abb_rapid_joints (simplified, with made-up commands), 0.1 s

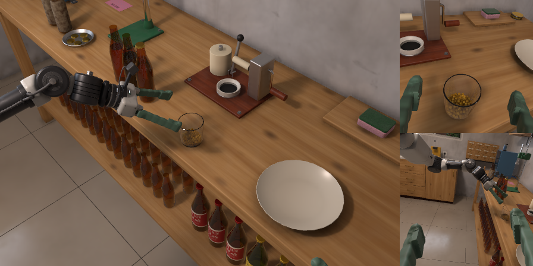R joints 44 66 -12 122 -50 42 -135, 423 -216 363, 2 98 -20, 95 5 30, 124. L joints 45 50 -18 90 -43 -10 -125, 708 396 141, 76 -42 -50, -49 -87 0, 124. Torso joints 532. Camera 209 -291 904, 46 53 -71, 74 -68 -2
T_ROB_R: MoveAbsJ [43.7,66.2,-11.9,121.6,-50.5,42.1,-134.5], v10, fine, tool0;
T_ROB_R: g_MoveTo 124.0;
T_ROB_L: MoveAbsJ [44.5,49.7,-18.1,90.0,-43.4,-10.1,-125.4], v10, fine, tool0;
T_ROB_L: g_MoveTo 124.0;
Set_torso [532.3];

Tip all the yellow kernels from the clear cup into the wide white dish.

T_ROB_R: MoveAbsJ [43.9,66.2,-12.0,121.6,-50.5,42.1,-134.5], v10, fine, tool0;
T_ROB_L: MoveAbsJ [45.2,48.2,-19.4,87.0,-42.1,-9.4,-127.8], v150, fine, tool0;
T_ROB_L: g_MoveTo 106.0;
